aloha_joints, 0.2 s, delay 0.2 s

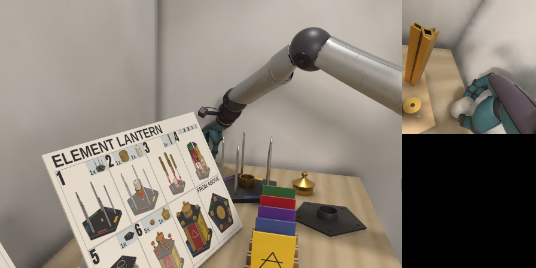R joints 19 69 -33 58 39 24 -5, 658 -415 847, 1 0 -100, 67 -74 0, 29, tips 16 23 124, 24 68 125, 6 67 125, -10 41 57, -21 40 52. Torso joints 684. Base. Camera 432 821 1255, 20 -94 -26, -98 -21 3
[0.323, 1.211, -0.575, 1.013, 0.686, 0.420, -0.087, 0.30, 0.016, 0.023, 0.124, 0.024, 0.068, 0.125, 0.006, 0.067, 0.125, -0.010, 0.041, 0.057, -0.021, 0.040, 0.052, 0.684, 0.000, 0.000, 0.000]

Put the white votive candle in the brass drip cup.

[0.338, 1.176, -0.550, 1.021, 0.678, 0.434, -0.137, 0.15, 0.016, 0.038, 0.121, 0.023, 0.060, 0.123, 0.006, 0.060, 0.122, -0.010, 0.042, 0.056, -0.021, 0.041, 0.051, 0.684, 0.000, 0.000, 0.000]
